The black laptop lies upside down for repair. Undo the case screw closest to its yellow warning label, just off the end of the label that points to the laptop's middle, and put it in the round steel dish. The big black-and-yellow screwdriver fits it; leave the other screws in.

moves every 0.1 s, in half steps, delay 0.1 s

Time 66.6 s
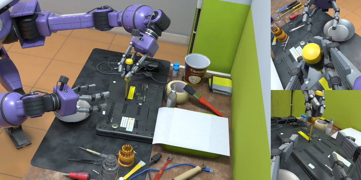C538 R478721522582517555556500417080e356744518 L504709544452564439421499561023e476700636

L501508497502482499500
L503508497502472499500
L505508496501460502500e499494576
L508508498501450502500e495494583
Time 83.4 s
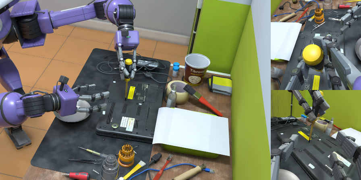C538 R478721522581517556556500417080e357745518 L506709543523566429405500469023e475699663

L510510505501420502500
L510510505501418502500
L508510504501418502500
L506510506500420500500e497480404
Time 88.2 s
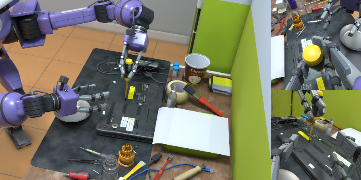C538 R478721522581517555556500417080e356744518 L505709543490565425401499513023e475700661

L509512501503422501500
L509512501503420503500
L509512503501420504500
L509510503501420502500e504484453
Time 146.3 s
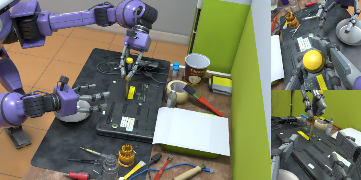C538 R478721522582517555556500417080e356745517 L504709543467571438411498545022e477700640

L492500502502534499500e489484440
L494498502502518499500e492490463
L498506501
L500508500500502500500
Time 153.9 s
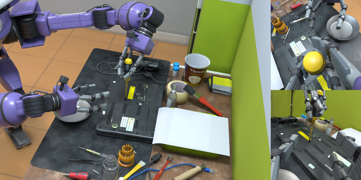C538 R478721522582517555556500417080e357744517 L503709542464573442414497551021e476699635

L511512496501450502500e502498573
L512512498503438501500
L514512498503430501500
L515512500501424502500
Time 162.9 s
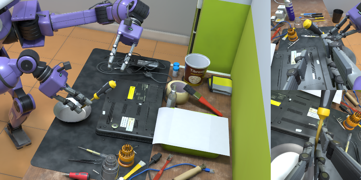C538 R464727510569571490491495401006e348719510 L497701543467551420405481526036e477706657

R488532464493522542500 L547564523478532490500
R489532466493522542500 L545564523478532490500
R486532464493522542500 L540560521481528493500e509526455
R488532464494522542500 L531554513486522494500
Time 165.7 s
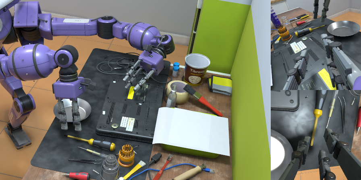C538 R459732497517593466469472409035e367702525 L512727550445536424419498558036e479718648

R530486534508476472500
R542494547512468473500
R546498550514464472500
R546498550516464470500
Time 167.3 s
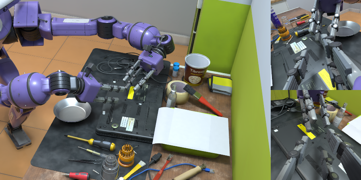C538 R495727540574540554559500419036e375732530 L512727550445536425419499558036e479718647

R529518531504486492500 L491518484500510500500
R524522524501492497500 L488522483500512500500
R519518515 L490520482500510500500
R514514510498498501500 L494512487500508500500
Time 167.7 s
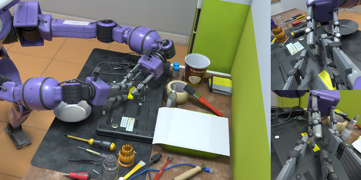C538 R501731546570534562567499426036e381730536 L510731547440536428423498564036e479720641

R506508506 L496506495
R503502501
hold
hold
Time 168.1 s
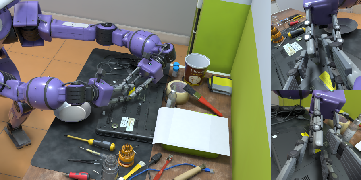C538 R503733547570535563567498426036e383729539 L509733546438536431425498566036e479721637

R501504502502500499500 L501506497
R501508502 L501510497
R499510503 L501510497
R499508504 L501506497
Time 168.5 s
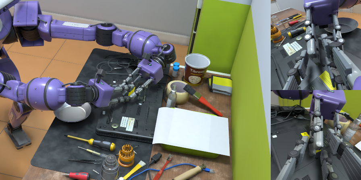C538 R503734547570534563567499426036e383731538 L509734545438536431425498566036e479721636

R499506503 L499506498
R500506500 L500506500
R500504500
hold
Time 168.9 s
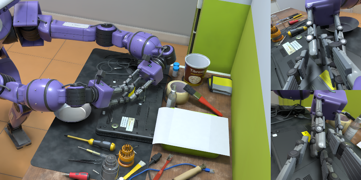C538 R503735548570534563567499426036e383731538 L509735545438536430425499566036e479722636

hold
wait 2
R498500501 L501502497
R497500503
L503502495
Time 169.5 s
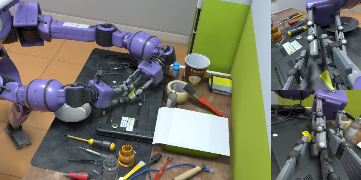C538 R502735548570534563567499426037e382732538 L509735545438536431425498566036e479722636

R499500503 L504502494
R497500503 L504502494
R497500503 L503502495
R497500503 L503502495
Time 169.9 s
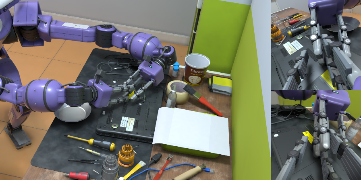C538 R502735549570534563567498426038e381733537 L510735544437536431425498567037e479722634

R496500506 L504502494
L506502492
R496500508
R496500508
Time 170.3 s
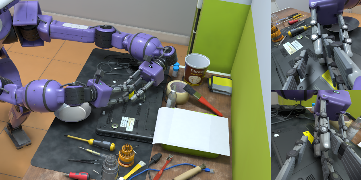C538 R502735549570534563567498426039e381734536 L510735544437536432426498567039e479721632

R496500508501498502507 L506502494497498499507
hold
hold
hold
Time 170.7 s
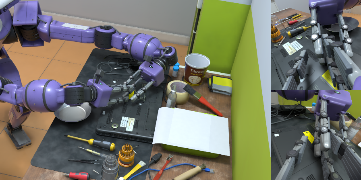C538 R502735549570534563567498426040e381734536 L510735544436536432427498568039e478721630

hold
hold
hold
L504500494499494498500
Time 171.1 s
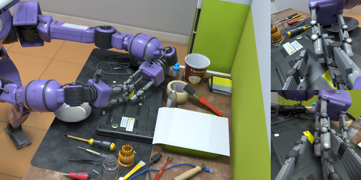C538 R502735549570534563567498426040e381734536 L510735544436536432427498568039e478721630

R496498508503496501500
L504498494498494501500
R498496507500494500500 L506496494498492501500
R496494508500494500500
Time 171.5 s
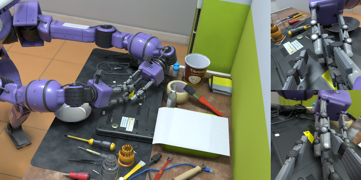C538 R502735548569534564569498427039e382732538 L510735544438536430425497566039e479722634

L504494494497492499500
R496492508502496499500 L504492494
R497490509500494500500
R499494509 L507494496
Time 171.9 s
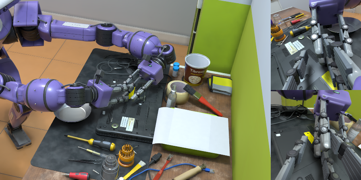C538 R501734548567534566570498429040e383730539 L510734544439536429424498564039e479721637

R499494509 L507496496499494498500
hold
hold
R499498509 L507498496498496501500
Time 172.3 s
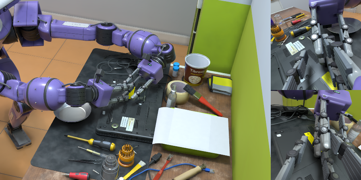C538 R501733548567534566570498429039e383729539 L510733544440536429423498564039e479721638

hold
hold
hold
L506500494
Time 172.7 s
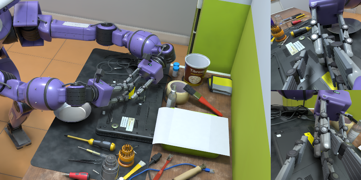C538 R501733548567534566571498429039e384729539 L510733544440536428423498564039e479721638

hold
R499496509 L506496494
R497494509 L504494494
R492492507 L500492494
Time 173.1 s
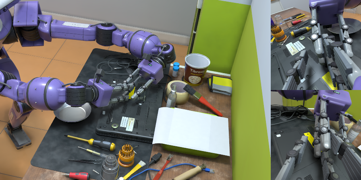C538 R501733548567534566570498429039e384729539 L510733544440536428423498564039e479721637

R487490504 L495490491
R480492502 L488492489
R475494500 L483494487
R468496498 L476496485
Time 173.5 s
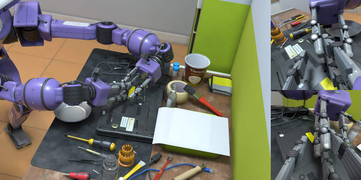C538 R498731547567534566570498429039e381730536 L507731543440536428423498563039e479721640

R461496496 L471496482
R456498493 L465498482
R451498493 L460498479
R446498490 L457498478
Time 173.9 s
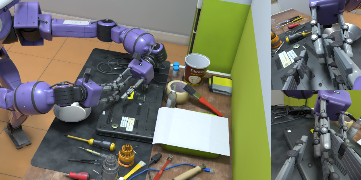C538 R490731544567534566570498429039e374736529 L499731540440536428423498563039e480720645

R444496489 L455496477
R443496487 L452496475e500488515
R441498487 L452496475
R441498487 L452498475
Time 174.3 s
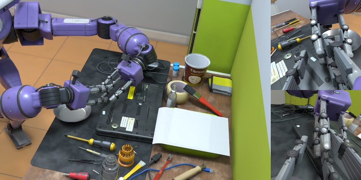C538 R479731540567534566570498429039e364742522 L487731535440536428423498563039e479719650

R442498489e460526479 L453498477
R442496489 L453496477
R441498487 L452496475
R441498487 L452498475
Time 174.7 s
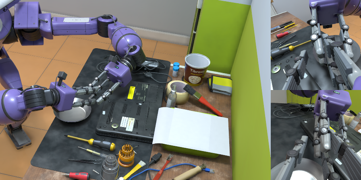C538 R465731535567534566570498429039e352748516 L473731530440536428423498563039e479718652

R443498487 L452498475
R446502488 L457502478
R451510491 L462508479
R460518494 L471518482
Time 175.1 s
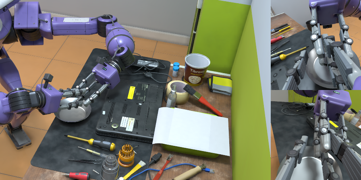C538 R455731531567534566570498429039e345750513 L463731527440536428423498563039e479718652

R470524497 L479524486
R479526500 L488526489
R486526502 L498526492
R491522505 L502522493
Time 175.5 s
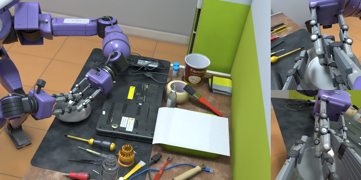C538 R450736529567534566571498429039e338755512 L458737525440536428423498563039e479720652

R494518506 L504518494e500498500
R496512506 L507510496
R496506506 L507506496
R496504506
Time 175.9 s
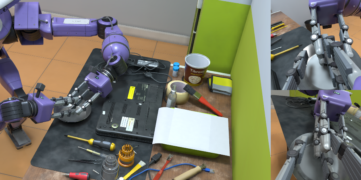C538 R449740529567534566571498429039e337757513 L457740525440536428423498564039e479720652

hold
hold
R499500504 L506500498
R501502502 L504500499
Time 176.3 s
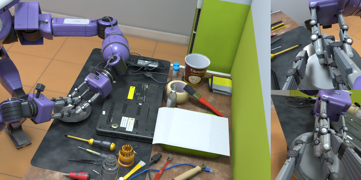C538 R449740529567534566571498429039e337757513 L457740525440536428423498564038e479721652

R503502501 L502500499
R504500499 L500500500
R504500499 L499500503
R503498497 L495498504500500500510
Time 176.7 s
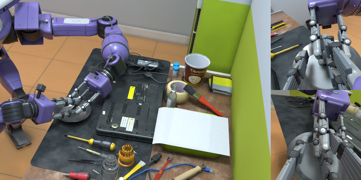C538 R450740529566534567571498430037e338757513 L457741525441536427422498562036e479720653

R504494494 L493492504
R504488494 L496488506
R500484494 L501484508
R493480492 L505480509
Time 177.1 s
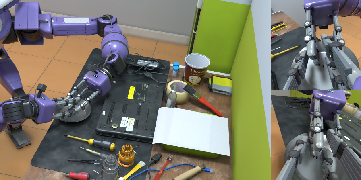C538 R451738528566534567571498430037e339755513 L456738526441536427422498562043e479719654

R487472487 L511472513500500500493
R482462483 L517462520
R476452476 L521452527
R471446469500500500540 L524444530500500500540
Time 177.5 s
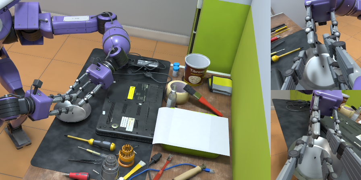C538 R447732525566534566571498430037e338752511 L459732530441536427422498562039e479717657

R466438465500500500540 L529436537500500500540
R462428460500500500540 L535430543500500500540
R459424458500500500540 L538426547500500500540
R460430460500500500540 L536428545500502500540
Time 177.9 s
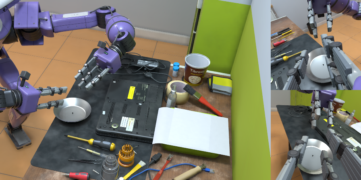C538 R439717516567534566571498430041e336743508 L466717539442536427422498562038e477712662

R469444468500500500540 L528444535500502500540
R478460478500500500531 L520460523500500500536
R488478489 L510480511
hold
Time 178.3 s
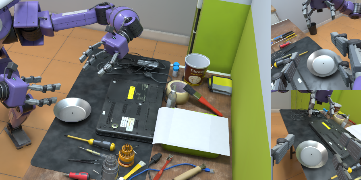C538 R433706510567534566571498430096e334734506 L472705546441536427422498562076e476708665

hold
R502502499
L500500500
hold
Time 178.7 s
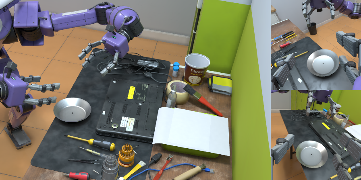C538 R433705510567534566571498430096e334733506 L472705546441536427422498562097e476708665

hold
hold
hold
hold
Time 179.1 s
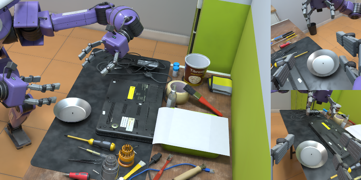C538 R433705510567534566571498430096e334733506 L472705546441536427422498562097e476708665

hold
hold
hold
hold
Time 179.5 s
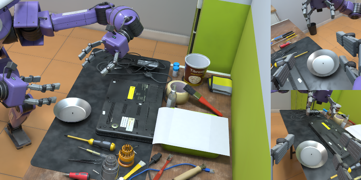C538 R433705510567534566571498430096e334733506 L472705546441536427422498562097e476708665

done
